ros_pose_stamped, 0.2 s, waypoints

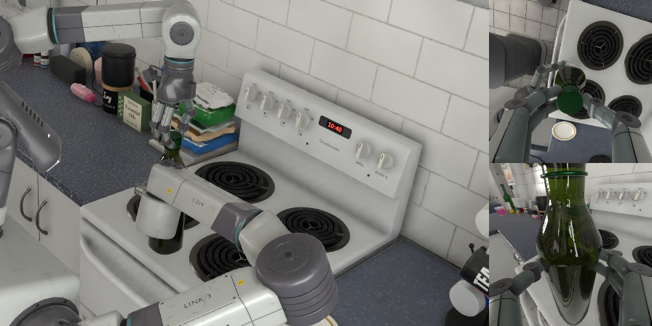R 560 87 180, 69 66 -30, 70 -72 0, 67, tips 0 -42 145, 12 41 147, -12 41 146. L 564 91 298, 0 0 -100, 98 19 0, 25, tips 0 22 144, 12 -20 146, -12 -21 146. Camera -317 -892 964, 66 58 -47, 70 -70 11
right_pose: {position: {x: 0.5605, y: 0.0874, z: 0.1798}, orientation: {x: -0.747, y: -0.304, z: -0.549, w: 0.220}}
right_gripper: {position: 0.0665}
right_thumb: {thumb_x: 0.0000, thumb_y: -0.0424, thumb_z: 0.1449}
right_index: {index_x: 0.0115, index_y: 0.0414, index_z: 0.1465}
right_middle: {middle_x: -0.0115, middle_y: 0.0409, middle_z: 0.1463}
left_pose: {position: {x: 0.5639, y: 0.0908, z: 0.2979}, orientation: {x: -0.637, y: -0.771, z: -0.001, w: 0.001}}
left_gripper: {position: 0.0251}
left_thumb: {thumb_x: 0.0000, thumb_y: 0.0219, thumb_z: 0.1444}
left_index: {index_x: 0.0115, index_y: -0.0200, index_z: 0.1460}
left_middle: {middle_x: -0.0115, middle_y: -0.0205, middle_z: 0.1462}

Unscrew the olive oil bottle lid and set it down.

right_pose: {position: {x: 0.5608, y: 0.0871, z: 0.1725}, orientation: {x: -0.751, y: -0.303, z: -0.544, w: 0.219}}
right_gripper: {position: 0.0518}
right_thumb: {thumb_x: 0.0000, thumb_y: -0.0084, thumb_z: 0.1363}
right_index: {index_x: 0.0115, index_y: 0.0126, index_z: 0.1399}
right_middle: {middle_x: -0.0115, middle_y: 0.0131, middle_z: 0.1399}
left_pose: {position: {x: 0.5650, y: 0.0904, z: 0.2984}, orientation: {x: -0.425, y: -0.905, z: 0.000, w: 0.001}}
left_gripper: {position: 0.0105}
left_thumb: {thumb_x: 0.0000, thumb_y: -0.0075, thumb_z: 0.1298}
left_index: {index_x: 0.0115, index_y: 0.0015, index_z: 0.1371}
left_middle: {middle_x: -0.0115, middle_y: 0.0030, middle_z: 0.1362}
